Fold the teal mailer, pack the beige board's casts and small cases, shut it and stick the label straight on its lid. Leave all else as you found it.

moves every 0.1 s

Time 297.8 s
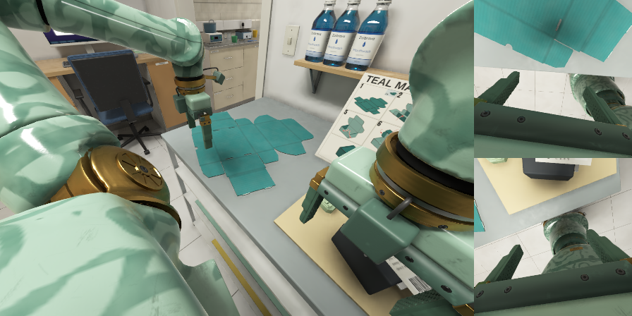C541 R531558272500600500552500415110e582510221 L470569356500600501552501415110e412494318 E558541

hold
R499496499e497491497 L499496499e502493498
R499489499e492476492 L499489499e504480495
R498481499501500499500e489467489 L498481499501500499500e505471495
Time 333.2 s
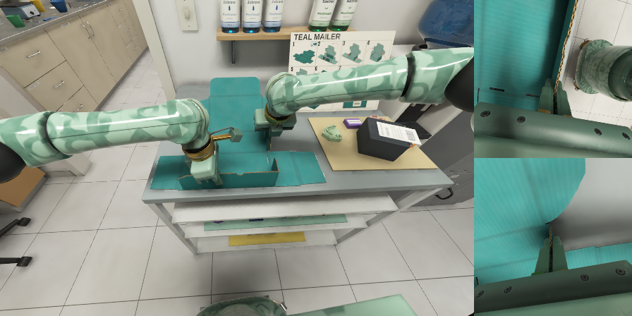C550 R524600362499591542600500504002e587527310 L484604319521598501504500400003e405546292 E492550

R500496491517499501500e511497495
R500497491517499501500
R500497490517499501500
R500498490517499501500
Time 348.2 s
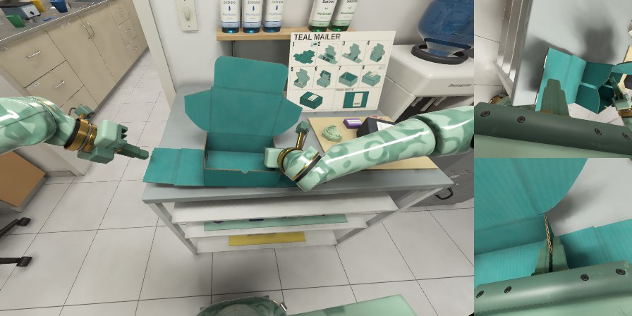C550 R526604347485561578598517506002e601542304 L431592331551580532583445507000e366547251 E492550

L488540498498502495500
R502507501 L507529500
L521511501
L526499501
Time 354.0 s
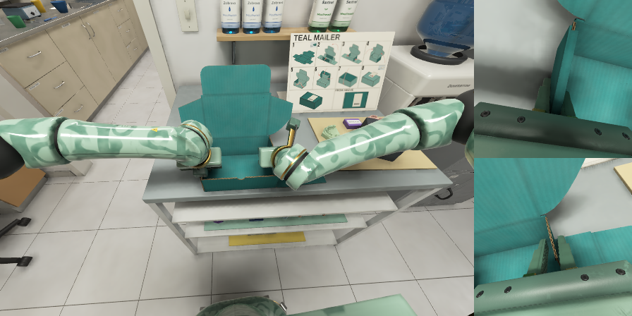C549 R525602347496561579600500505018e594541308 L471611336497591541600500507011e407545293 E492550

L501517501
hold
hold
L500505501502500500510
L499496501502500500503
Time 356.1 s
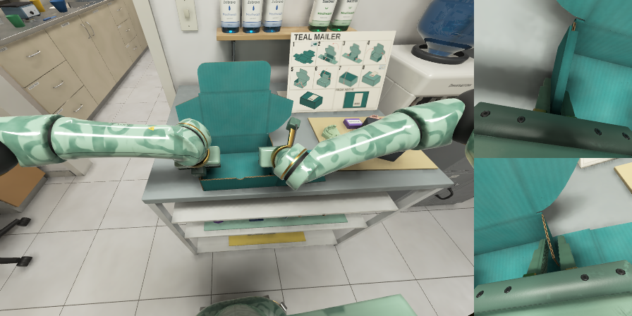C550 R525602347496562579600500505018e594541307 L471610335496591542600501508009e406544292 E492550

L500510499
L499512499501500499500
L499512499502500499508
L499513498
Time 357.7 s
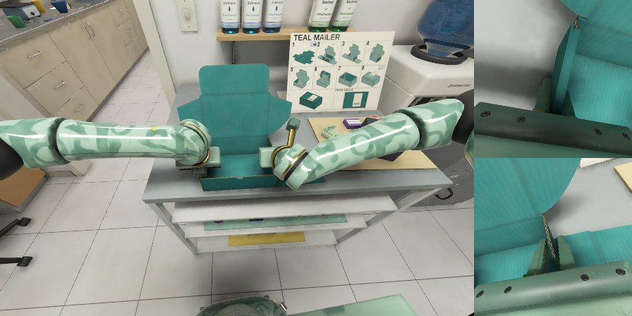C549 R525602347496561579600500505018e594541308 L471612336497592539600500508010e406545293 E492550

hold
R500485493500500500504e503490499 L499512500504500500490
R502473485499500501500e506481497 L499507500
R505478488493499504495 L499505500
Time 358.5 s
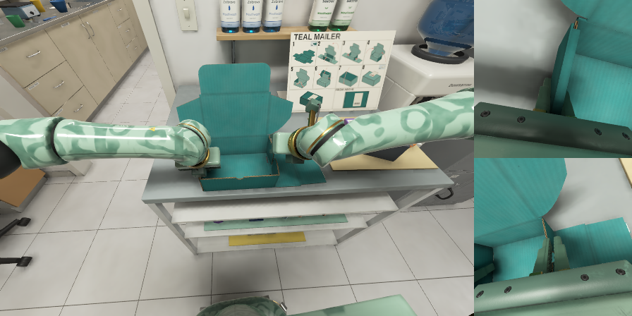C550 R529592341482575564598516508006e608532298 L471611335497592540600500508009e406545292 E492550

R510493498485496511494
R513493498485497511500
R518494498486497511500 L499506500503500499500
R529496498487496510500 L499505501503500497500
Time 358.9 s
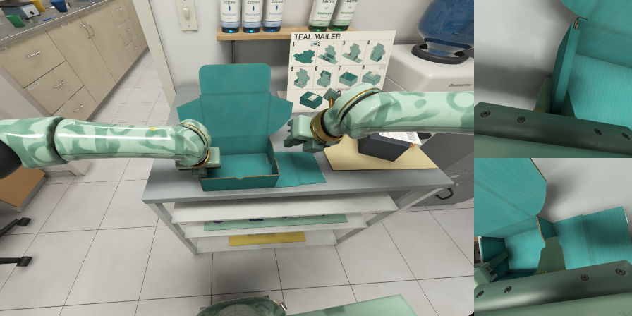C550 R535589340466582545593535507000e619532287 L471611335497592540600500508009e406545292 E492550

R539498499489495509500 L499505501503500494500
R546500500490496508500 L499504501503500493500
R549504501491496508500 L498503501503500493500
R548511500492496509500 L498502501503500492500
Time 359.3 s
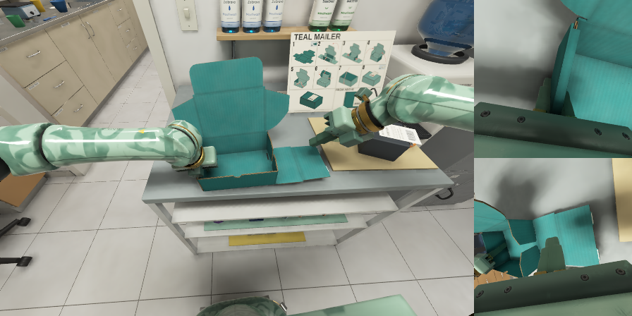C550 R555588340452582530587548507000e629536271 L470611335506591541599490507009e401547289 E492550

R543519498493496509500 L499502501503500493500
R529533498495497507500 L499502501502500496500
R513542498497498505500
R495529498
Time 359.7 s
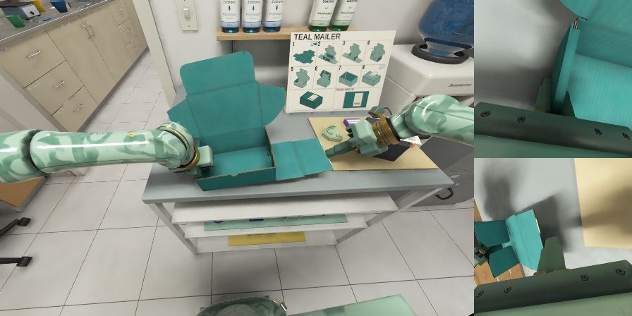C550 R568602339441578521581559506000e631540265 L470611335513590541598483507009e397549287 E492550

R481510498e496498510
R474499497e495495512
R475493498
R478486498501501499500 L500503500501500503500
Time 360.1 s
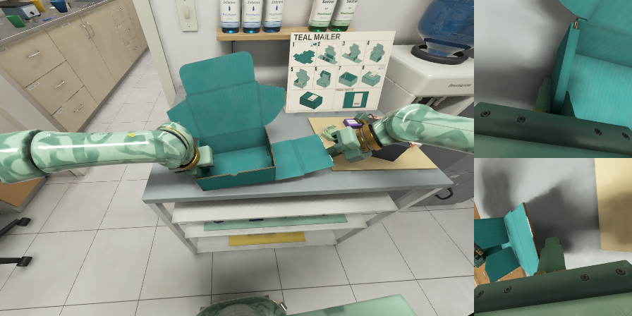C550 R559603339441578521581559506000e629540270 L470611336513590541598483507009e397549287 E492550

R480478498503502497500 L500504500501500507500
R481475498504502497500 L500505500502500508500
R481475499503502497510 L500505500502499508500
R479478499503502495500 L500506500501499508500
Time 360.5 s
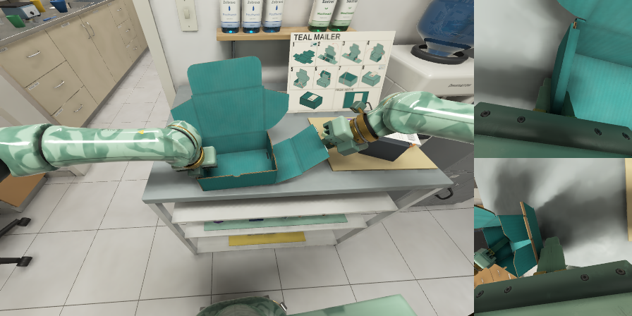C550 R550593338445580526583555506009e628537272 L470611336504591541599493507009e402547290 E492550

R477481499504502493523 L500507500501499508500
R476484498503501491500
R474487498502500490517
R472492498501500492500
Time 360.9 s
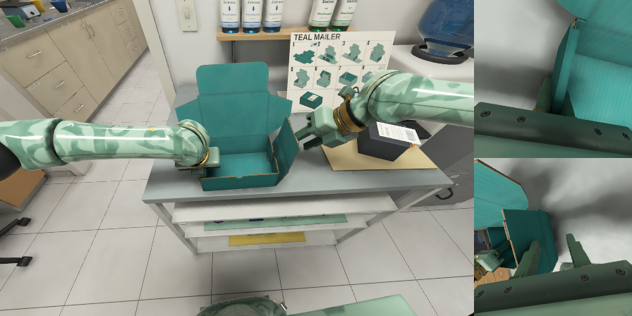C550 R539586337457585531590543507049e622531281 L471611336498592540600499507009e405545292 E492550

R471497498501500494509e477484527
R472502498501501496500
R474505498502501498507 L499506500503500501500
R476510499502500498500
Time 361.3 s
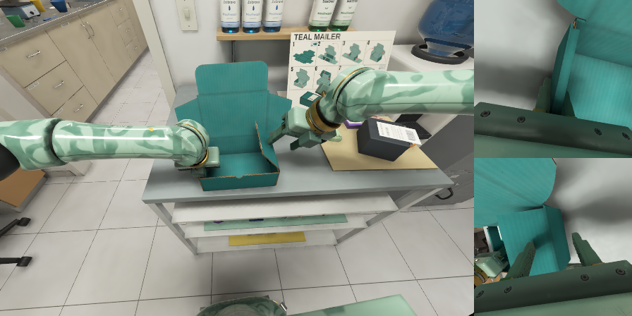C550 R527586337464587533593536507064e613526292 L471611336499592540600498508009e405545292 E492550

R478515500502500497503
R482520502502501497500
R487523502503501496493
R494524503503500491500
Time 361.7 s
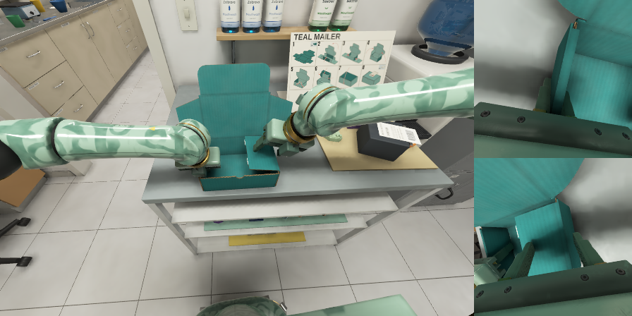C550 R519594337469588537595531507066e604527300 L470611336497592539600500508009e406545292 E492550

R501524504503500485469 L499506500503500500500
R507522504504500482500
R506522502503500484490
R506524502501500489495
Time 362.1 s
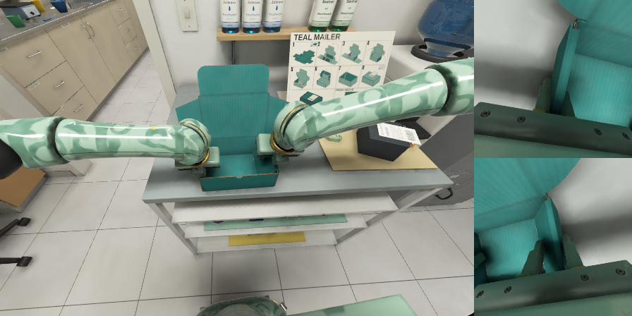C550 R522603339492590542600506508030e592526307 L470611336496592538600501509009e406545292 E492550

R504524500500500494483
R505515499500500497500
R507507499500500499490
R508507499499500499490
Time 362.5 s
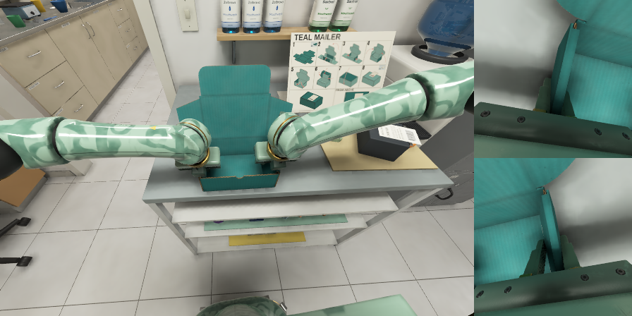C549 R523608339495590543600502508025e591529309 L471611336497592538600501508009e406545292 E492550

R508507500499500498490
R507507500499500497490e497498501
R507507500499500496490
R506507500499500496490
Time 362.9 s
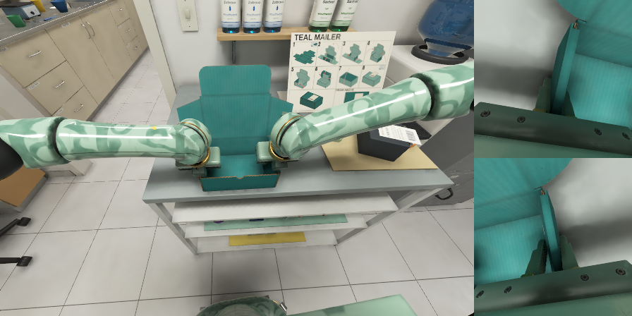C549 R523608339494590543600503508022e591528308 L471611336497592538600501508009e406545292 E492550

hold
hold
hold
R506507500499500497510
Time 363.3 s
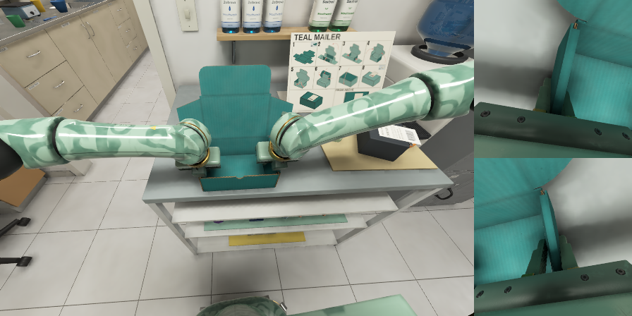C549 R523608339494590543600503507021e591528308 L471611336497592538600500508009e406545292 E492550

R503507500499500497504
R499506500500500497490
R500501501500500498482
R504501501500500498490
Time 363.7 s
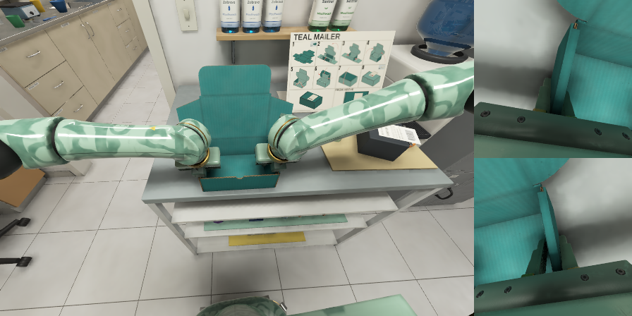C550 R523609339495591542600502507020e590528309 L470611335497592539600500508009e406545292 E492550

R504502501500500498490 L500506502
R504502501500499498491
R503502501500499499492
R502502500500500499493
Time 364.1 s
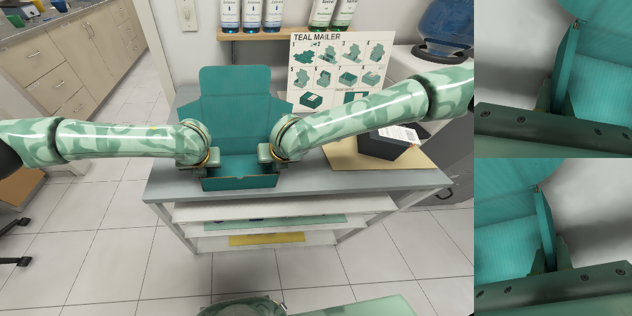C550 R524609339496591542600501508011e591529308 L471611335497592538600501508009e406545292 E492550

R500502500500500499495
R499502500500499499495
R499502500500499500495
hold
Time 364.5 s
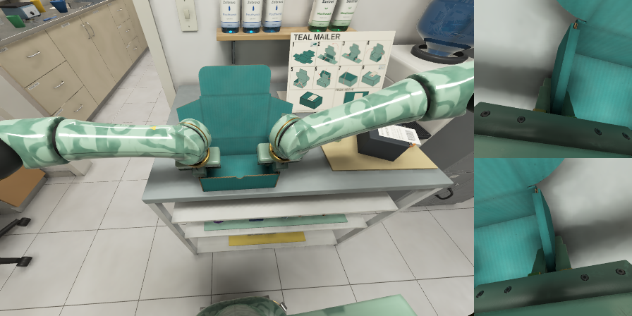C550 R525609339497591542600500507009e590528309 L470611335497592538600501508009e406545292 E492550

hold
R499503500500500500508
R500507500
R500512500
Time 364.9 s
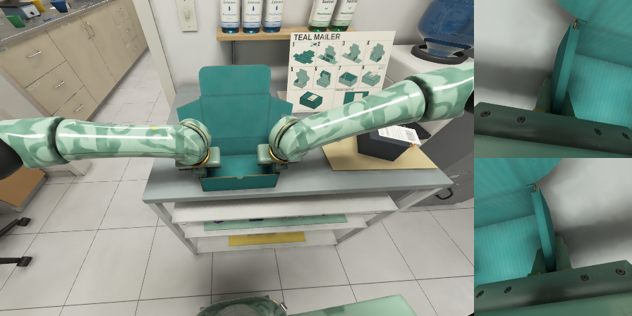C549 R525610339497590543600500507010e590529309 L471611335497592538600501508009e406545292 E492550

R500511500499499500508
R500510500
R500511501
R500511501
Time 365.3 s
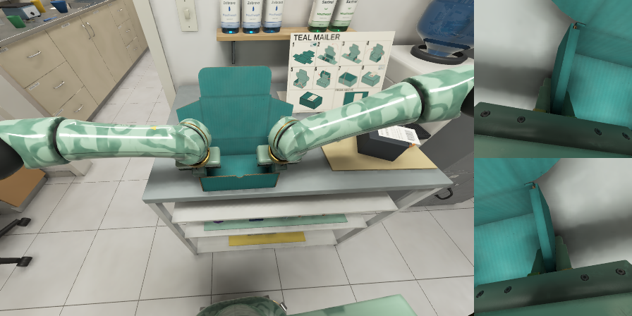C549 R525611339497591541600500507010e590530309 L470611336496592538600501508009e406545293 E492550

R500512501
R500513501
hold
hold
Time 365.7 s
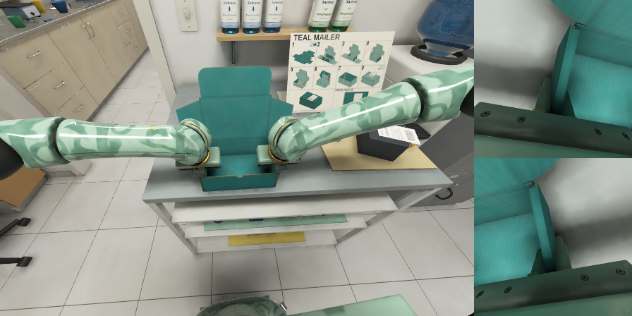C549 R525612339497592540600500507010e590530309 L470611336496592538600501508009e406545293 E492550

R501506502 L499504501
R502501503 L499502501503500500500
R503499507 L501502505
R506500512503500500500 L504502511503501500500
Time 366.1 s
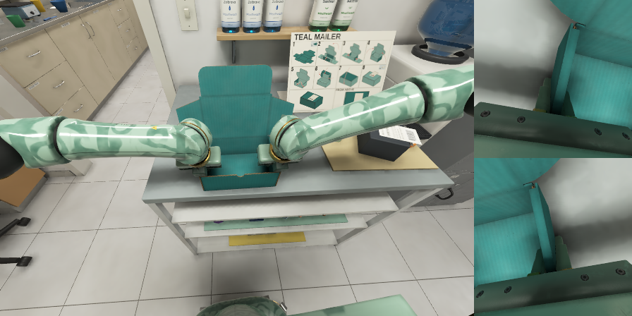C550 R525611340497591541600500508010e591530309 L471611336496592539600501508009e407545293 E492550

R510501520 L508502520
R513501528 L512502528
R516501535 L515502534502501500500
R518500539502501500500 L518502539
